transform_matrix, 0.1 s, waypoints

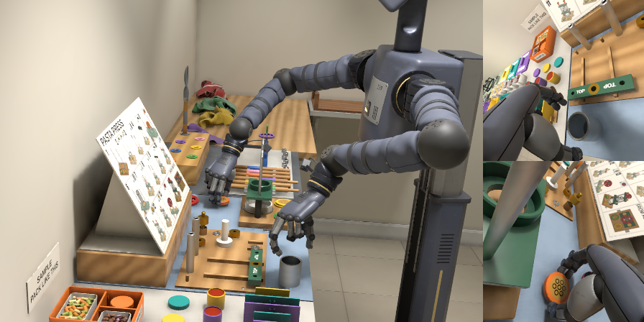R 514 -154 823, 9 -5 -99, 54 84 1, 46, tips 15 13 124, 24 74 125, 6 73 125, -10 40 62, -21 40 56. L 394 324 894, -5 13 -99, -94 -33 0, 71, tips 15 -3 125, 24 -90 125, 6 -90 125, -10 -41 66, -21 -39 60. Base. Camera 717 1595 1521, -14 -94 -31, -99 13 6
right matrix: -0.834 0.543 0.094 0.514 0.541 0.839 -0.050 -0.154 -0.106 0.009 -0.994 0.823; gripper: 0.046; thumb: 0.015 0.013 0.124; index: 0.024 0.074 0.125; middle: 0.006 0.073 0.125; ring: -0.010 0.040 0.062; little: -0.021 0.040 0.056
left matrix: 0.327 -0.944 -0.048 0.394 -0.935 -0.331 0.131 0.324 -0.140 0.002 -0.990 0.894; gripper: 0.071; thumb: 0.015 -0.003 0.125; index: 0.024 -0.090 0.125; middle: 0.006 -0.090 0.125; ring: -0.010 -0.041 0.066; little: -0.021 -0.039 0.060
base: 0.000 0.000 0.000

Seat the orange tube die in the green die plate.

right matrix: -0.834 0.545 0.087 0.505 0.543 0.838 -0.049 -0.143 -0.100 0.007 -0.995 0.903; gripper: 0.031; thumb: 0.016 0.026 0.123; index: 0.024 0.067 0.124; middle: 0.006 0.067 0.123; ring: -0.010 0.041 0.058; little: -0.021 0.040 0.053
left matrix: 0.330 -0.943 -0.049 0.394 -0.933 -0.334 0.135 0.325 -0.143 0.001 -0.990 0.894; thumb: 0.015 -0.002 0.125; index: 0.024 -0.091 0.125; ring: -0.010 -0.041 0.065
